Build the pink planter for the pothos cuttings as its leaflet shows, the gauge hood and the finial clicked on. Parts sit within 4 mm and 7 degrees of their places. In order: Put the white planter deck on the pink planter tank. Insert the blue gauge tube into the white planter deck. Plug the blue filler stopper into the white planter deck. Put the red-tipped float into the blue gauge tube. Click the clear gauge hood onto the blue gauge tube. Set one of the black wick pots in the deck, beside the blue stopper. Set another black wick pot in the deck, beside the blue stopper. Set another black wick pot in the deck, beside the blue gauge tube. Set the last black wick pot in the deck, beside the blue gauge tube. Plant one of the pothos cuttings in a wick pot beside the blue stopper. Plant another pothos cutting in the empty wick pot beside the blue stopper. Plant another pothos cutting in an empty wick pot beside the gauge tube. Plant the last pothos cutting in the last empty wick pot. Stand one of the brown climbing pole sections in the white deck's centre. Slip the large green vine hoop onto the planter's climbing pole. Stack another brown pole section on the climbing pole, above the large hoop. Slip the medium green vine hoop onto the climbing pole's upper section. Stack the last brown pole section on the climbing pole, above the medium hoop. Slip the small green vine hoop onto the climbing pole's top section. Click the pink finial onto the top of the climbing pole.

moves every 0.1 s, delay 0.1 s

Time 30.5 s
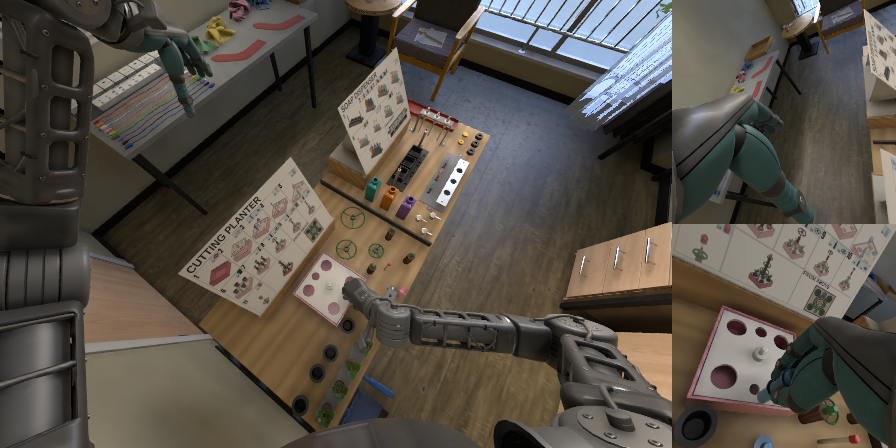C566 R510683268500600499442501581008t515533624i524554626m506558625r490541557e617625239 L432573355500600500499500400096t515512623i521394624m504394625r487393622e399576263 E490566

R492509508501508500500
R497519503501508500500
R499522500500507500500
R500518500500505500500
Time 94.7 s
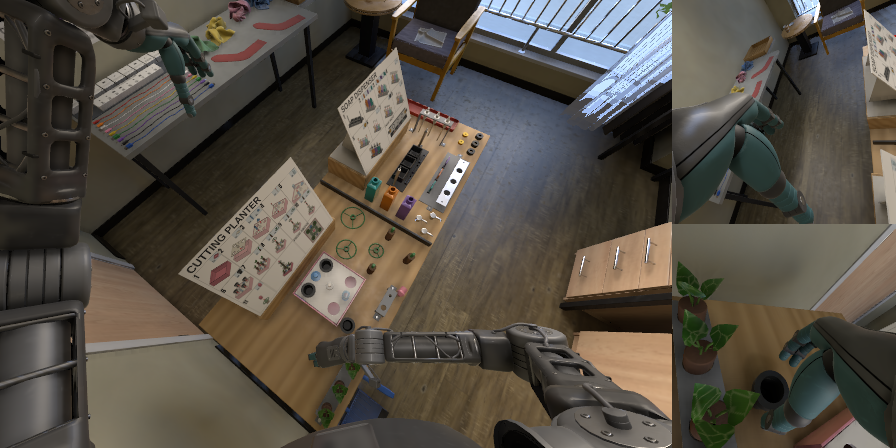C566 R494705227500600500402500480069t515505624i524589626m506589626r490540566e605635235 L432573355500600500499500400096t515512623i521394624m504394625r487393622e399576263 E490566

hold
hold
R500507500t500505500i500497500m500495500
R500514501501500500500
R499514500t500505500i500497500m500495500
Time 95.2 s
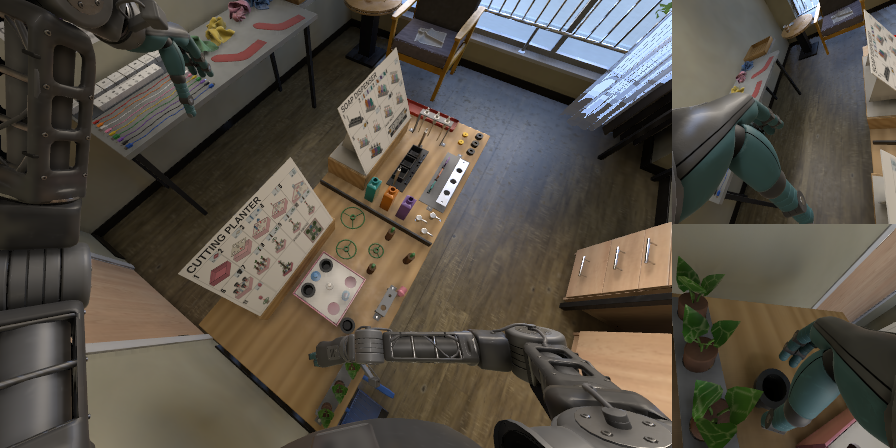C566 R494708227500600500402500480063t515508624i524587626m506586626r490540566e604636235 L432573355500600500499500400096t515512623i521394624m504394625r487393622e399576263 E490566

R499510500t500505500i500497500m500495500
R500505500i500496500m500495500
Rt500504500i500496500m500495500
Rt500504500i500496500m500494500
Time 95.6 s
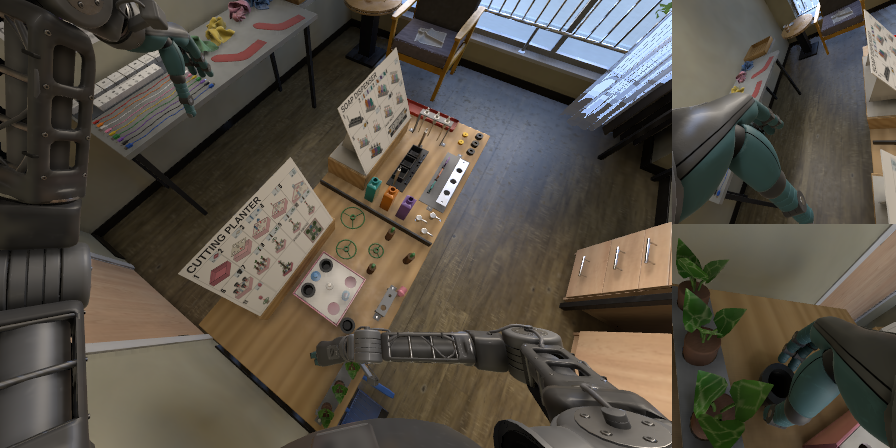C566 R494711227500600500402500480053t515513624i524583626m506580626r490540566e603636234 L432573355500600500499500400096t515512623i521394624m504394625r487393622e399576263 E490566

Rt500504500i500495500m500494500
Rt500504500i500495500m500494500
Rt500499500i500494500m500500499
Ri500494500
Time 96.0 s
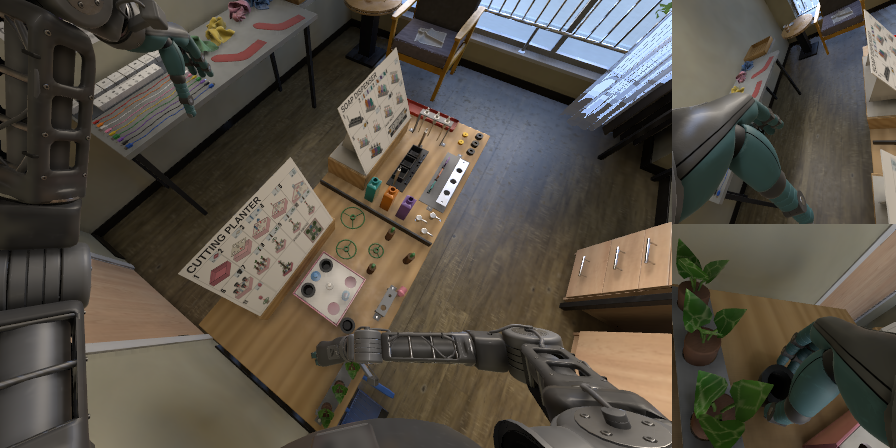C566 R494711227500600500402500480047t516514625i524577626m506576626r490540566e603636234 L432573355500600500499500400096t515512623i521394624m504394625r487393622e399576263 E490566

R500498500i500494500
R500490500t500506499i499498499m500497499
R500479501t501514499i499497499m500493499r500500498
R500467501t501520497i499493498m500491498r500500497
